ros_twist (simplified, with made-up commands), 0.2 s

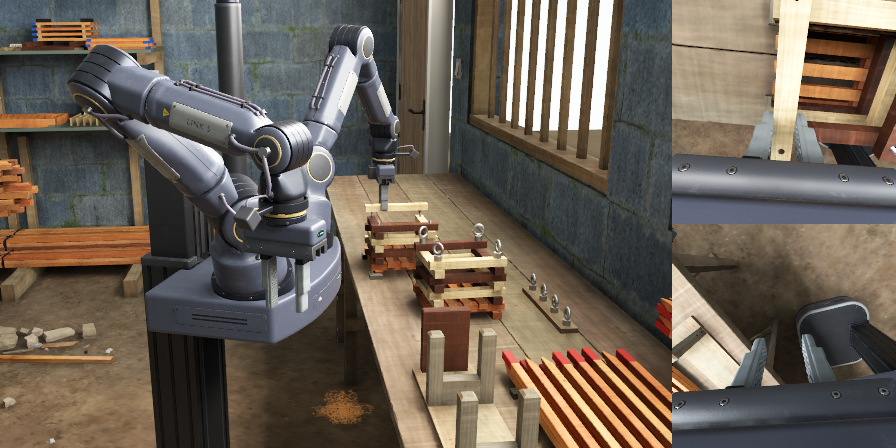R 240 -466 283, 0 0 -100, -99 16 0, 38. L 167 599 164, 0 0 -100, 34 -94 0, 21. Base. Camera 569 -1402 670, -25 93 -27, 97 26 -1

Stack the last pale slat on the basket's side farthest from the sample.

right_twist: {linear: {x: 0.000, y: 0.000, z: 0.000}, angular: {x: 0.00, y: 0.00, z: 0.00}}
right_gripper: {position: 0.038}
left_twist: {linear: {x: -0.001, y: 0.004, z: -0.033}, angular: {x: 0.00, y: 0.00, z: 0.00}}
left_gripper: {position: 0.000}
cmd_vel: {linear: {x: 0.000, y: 0.000}, angular: {z: 0.00}}
